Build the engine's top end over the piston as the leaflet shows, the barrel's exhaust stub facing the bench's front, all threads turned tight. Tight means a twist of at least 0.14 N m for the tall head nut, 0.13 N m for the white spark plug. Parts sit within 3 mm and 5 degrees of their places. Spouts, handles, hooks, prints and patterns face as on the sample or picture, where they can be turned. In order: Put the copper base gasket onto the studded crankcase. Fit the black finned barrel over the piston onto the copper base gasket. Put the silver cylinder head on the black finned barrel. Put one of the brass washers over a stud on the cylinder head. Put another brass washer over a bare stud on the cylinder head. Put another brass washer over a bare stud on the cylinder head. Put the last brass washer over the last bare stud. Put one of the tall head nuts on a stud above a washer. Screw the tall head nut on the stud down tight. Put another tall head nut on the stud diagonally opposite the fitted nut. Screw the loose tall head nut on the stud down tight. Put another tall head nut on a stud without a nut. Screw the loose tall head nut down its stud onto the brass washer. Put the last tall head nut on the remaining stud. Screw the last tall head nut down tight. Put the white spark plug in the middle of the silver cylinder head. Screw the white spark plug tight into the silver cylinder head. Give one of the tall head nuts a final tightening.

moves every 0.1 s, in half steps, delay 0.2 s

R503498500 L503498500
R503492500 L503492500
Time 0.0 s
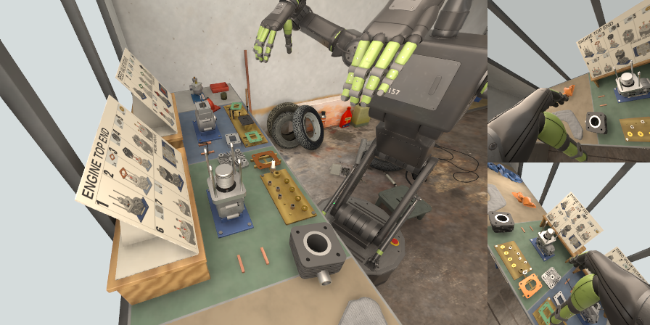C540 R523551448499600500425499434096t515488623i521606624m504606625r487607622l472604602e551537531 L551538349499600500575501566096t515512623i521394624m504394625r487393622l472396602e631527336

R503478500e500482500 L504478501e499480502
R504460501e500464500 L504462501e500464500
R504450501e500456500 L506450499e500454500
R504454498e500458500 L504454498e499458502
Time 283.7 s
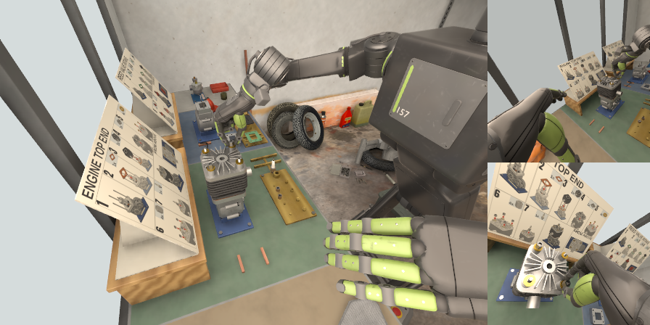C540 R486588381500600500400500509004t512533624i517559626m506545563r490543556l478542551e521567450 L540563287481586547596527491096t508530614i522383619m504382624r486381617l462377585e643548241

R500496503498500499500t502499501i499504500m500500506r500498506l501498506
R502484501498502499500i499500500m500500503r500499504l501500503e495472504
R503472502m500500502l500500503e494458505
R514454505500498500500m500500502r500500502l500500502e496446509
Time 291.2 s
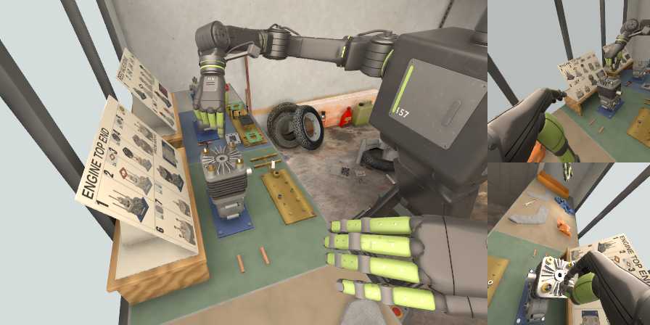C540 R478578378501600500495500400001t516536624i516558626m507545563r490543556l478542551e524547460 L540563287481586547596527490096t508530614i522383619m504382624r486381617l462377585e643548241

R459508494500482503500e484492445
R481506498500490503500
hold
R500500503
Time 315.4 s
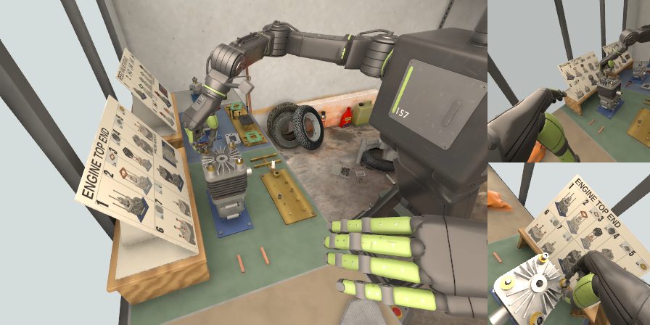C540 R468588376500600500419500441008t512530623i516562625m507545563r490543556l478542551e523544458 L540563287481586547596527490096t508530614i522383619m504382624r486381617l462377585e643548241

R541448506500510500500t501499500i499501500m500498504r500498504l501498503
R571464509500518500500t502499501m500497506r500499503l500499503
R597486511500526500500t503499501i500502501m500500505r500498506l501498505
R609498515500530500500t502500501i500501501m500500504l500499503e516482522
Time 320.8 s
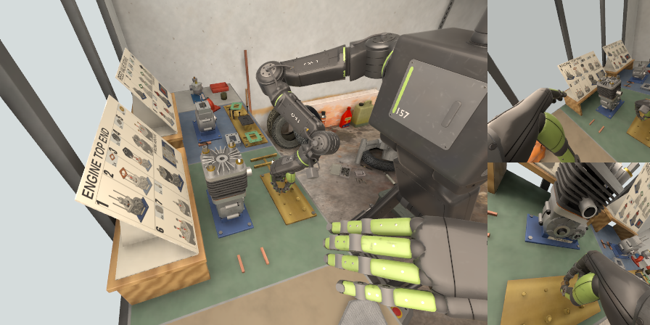C540 R523637382500600500404500529001t515535624i517557626m506544564r490541557l479540552e519569442 L540563287481586547596527490096t508530614i522383619m504382624r486381617l462377585e643548241

R490428500500466500500e504442538
R490442500501464498500
R491446498500462500500
R491448498498462499500
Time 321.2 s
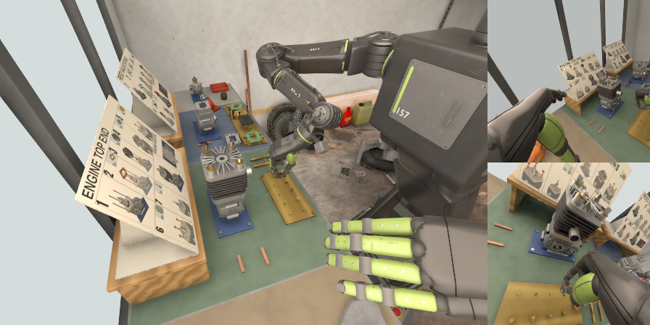C540 R521619382500600500400500509001t515535624i517557626m506545563r490542556l478542551e519556448 L540563287481586547596527491096t507530614i522383619m504382624r486381617l462377585e643548241

R491446498498462499500
R493446500500462500500
R491446498500462500500
R490446500498464499500e529466547
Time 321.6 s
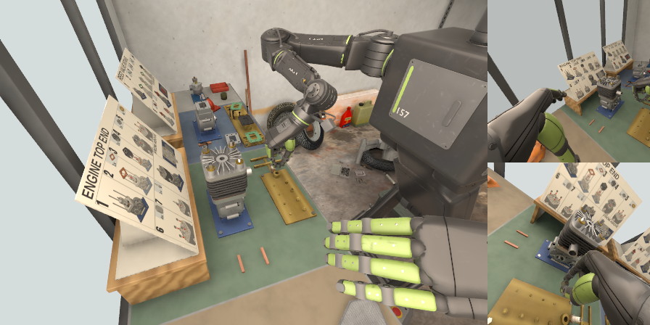C540 R519608381500600500402500480001t515535624i517557626m506545563r490542556l478542551e523548458 L540563287481586547596527490096t507530614i522383619m504382624r486381617l462377585e643548241

R490446500498464499500
R491448498500462500500
R490448497500462500500
R488448499499462502500t503516495r500501499
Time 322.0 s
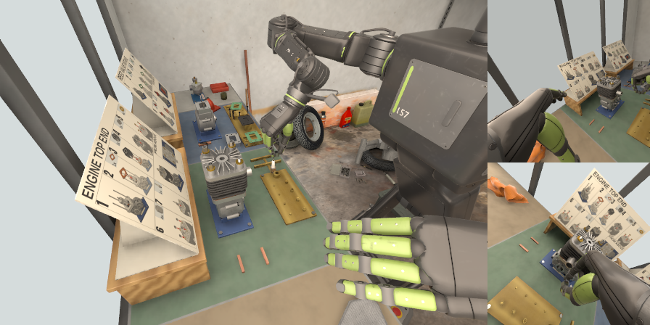C540 R517595380501600500413501450001t515535624i517557626m506545563r490542556l478542551e530540469 L540563287481586547596527491096t508530614i522383619m504382624r486381617l462377585e643548241

R488452496497462500500
R485458494498462499500
R480462493500462500500
R477466490500462500500
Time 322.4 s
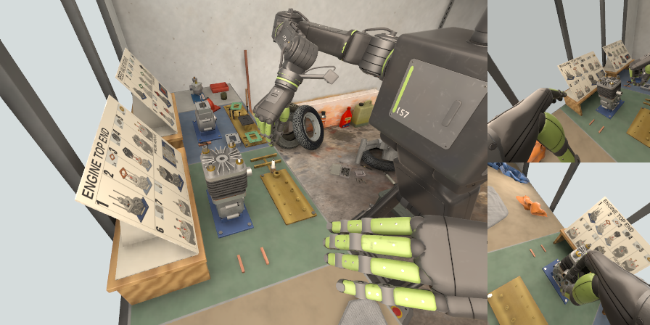C540 R514586379500600500428500430001t516535624i517557626m506545563r490543556l478542551e533538473 L540563287481586547596527490096t507530614i522383619m504382624r486381617l462377585e643548241

R475472486500464500500
R473476482500462500500e488494483
R470482483499462502500e486494479
R466488479499462502500
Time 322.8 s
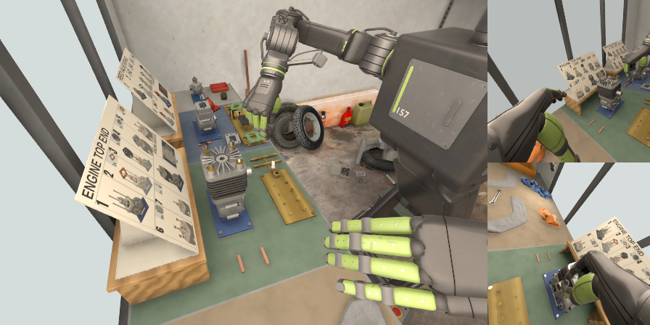C540 R509580376501600500450501413001t516535624i517557626m506545563r490543556l478542551e533537473 L540563287481586547596527490096t508530614i522383619m504382624r486381617l462377585e643548241

R462494477500462500500
R459500474500462500500
R458502473499462502500
R459502474499464502500
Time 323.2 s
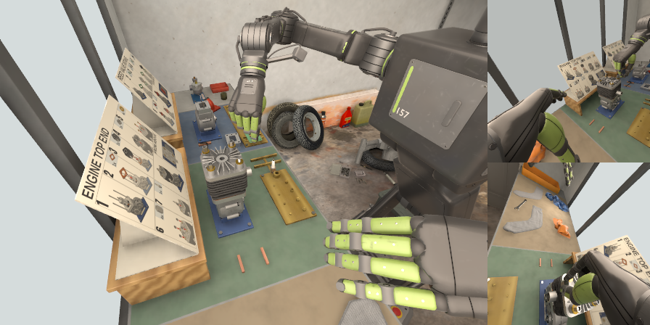C540 R501578371501600500477501403001t516535624i517557626m506545563r490543556l478542551e529536467 L540563287481586547596527490096t507530614i522383619m504382624r486381617l462377585e643548241

R462502477499466502500
R467504478499468502500
R478506486500476503500
R489508494500484503500
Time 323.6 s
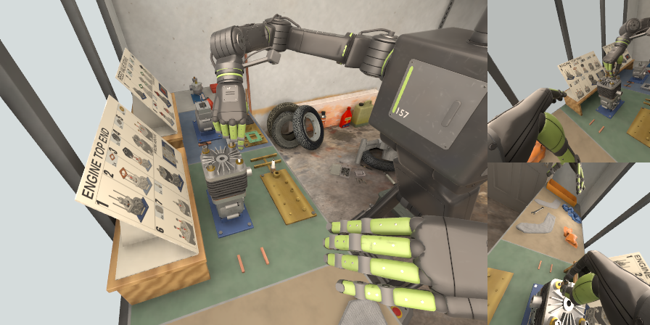C540 R491579365501600500503500400001t516535624i517557626m506545563r490543556l478542551e522539457 L540563287481586547596527490096t507530614i522383619m504382624r486381617l462377585e643548241

R497504500500492500500
R500500503
hold
R502498501
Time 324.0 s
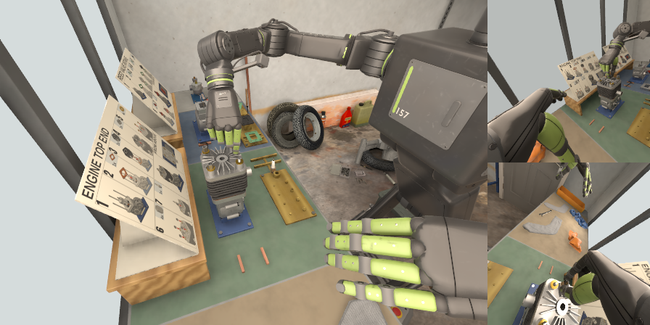C540 R489580363500600500514500401001t516535624i517557626m506545563r490543556l478542551e520541451 L540563287481586547596527490096t507530614i522383619m504382624r486381617l462377585e643548241

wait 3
R503500502
R508502503497500500500
R510504503
R510506503496500502500
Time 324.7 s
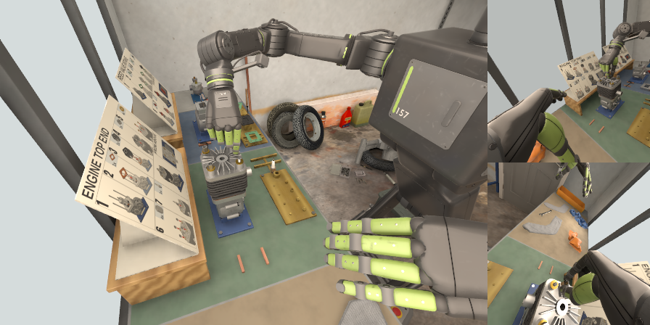C540 R489580363500600500513500401001t516535624i517557626m506545563r490543556l478542551e520541451 L540563287481586547596527491096t507530614i522383619m504382624r486381617l462377585e643548241

R508508503e502502507
R506508502t503516494e502498504
R504508501497500500500
R503508502
